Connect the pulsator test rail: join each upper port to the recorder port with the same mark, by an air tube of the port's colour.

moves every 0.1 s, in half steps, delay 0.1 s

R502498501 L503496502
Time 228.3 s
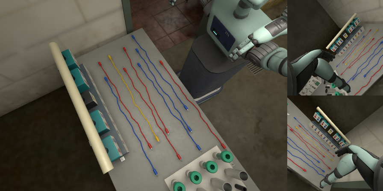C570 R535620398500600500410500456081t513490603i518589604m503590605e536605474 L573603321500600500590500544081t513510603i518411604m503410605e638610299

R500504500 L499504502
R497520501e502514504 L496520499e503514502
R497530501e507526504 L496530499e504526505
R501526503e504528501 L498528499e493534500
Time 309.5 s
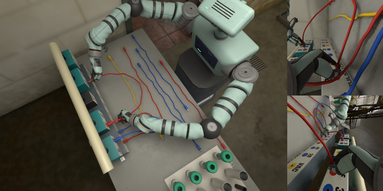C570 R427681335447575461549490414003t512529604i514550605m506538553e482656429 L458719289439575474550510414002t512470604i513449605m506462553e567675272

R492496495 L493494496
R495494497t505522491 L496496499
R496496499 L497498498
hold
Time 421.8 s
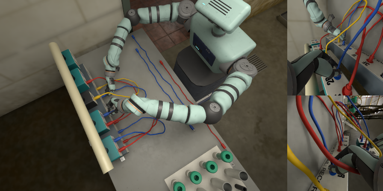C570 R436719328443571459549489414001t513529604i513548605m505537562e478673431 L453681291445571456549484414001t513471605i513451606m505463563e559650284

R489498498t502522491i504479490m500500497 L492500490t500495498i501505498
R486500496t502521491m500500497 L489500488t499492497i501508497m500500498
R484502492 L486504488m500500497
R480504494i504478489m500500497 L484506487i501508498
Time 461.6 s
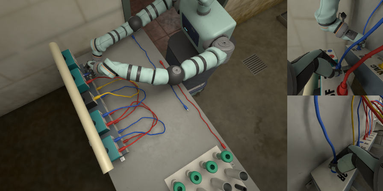C570 R410720366426566490546539420000t515533603i515543604m505537557e480693439 L419681343436572472549510414002t513471605i513449606m505463558e529658329

R501488496t500513495i502488495 L501496496t504485495i503516495m500500499
Rt499513495i501486494 L501498496t504484494i503516494m500500498
R510492499t498507497i498492496 L506498502t501491497i501509497m500500499
R526488505t499500500i499499499 L518496512t499499500i499501500m500500501
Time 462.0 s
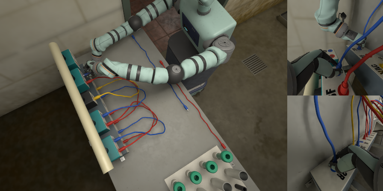C570 R409720365426566490546539420000t517534603i517543604m505537556e480691438 L418681343436571472549510414002t516471605i514449606m505463557e529658330

R532484509t499499500i499501500 L527492518t499501500i499499500
R528484509t500499500i501502500 L525490514t501501500i500498500m500500501
R520486506t499500499 L518490509t501501500i500498500
R511488505t499499499i500501499 L513492506t501502500i500497500
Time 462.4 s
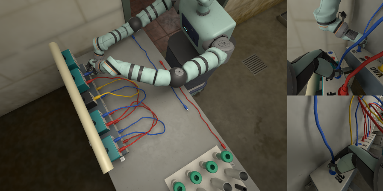C570 R414718366426566489546539420000t517531604i516547605m505537556e480697441 L421680345436571471550510414006t514474605i513447606m505463558e532656326

R507486504t498494500i499507500m500500503 L508488503t500505499i500495499m500500501
R507474504t497492500i498509500m500500504 L505474503t499505499i500496499m500500502
R507462504t497493501i497508500m500500505 L507462504t499503499i500498499
R507460504t498497501i498504501m500500504 L508460505t499501500m500500502
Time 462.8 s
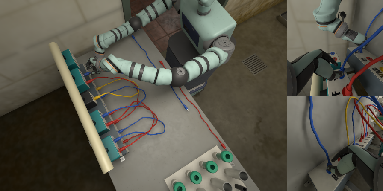C570 R415714367426566490546539420008t515525603i515554605m505536558e480696442 L422677346436571471550510414012t514477605i513443605m505463559e532655325

R507468504 L509468504t499500500m500500502
R505484503m500500502 L506484502
Rt499500500i499499500 L503494502m500500502
Li500501500
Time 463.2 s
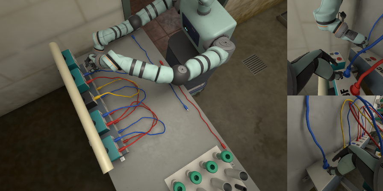C570 R415710367426566490546539420011t513523604i513556606m505536562e479694442 L423672346436572471550510414012t513478605i513443605m505463561e533652326

hold
R503500502t500501500i500499500 L504502501t500498500
R501512503 L504514501t500491498i501507498m500500499
R499522502 L503524502t500497500i500502500m501500500
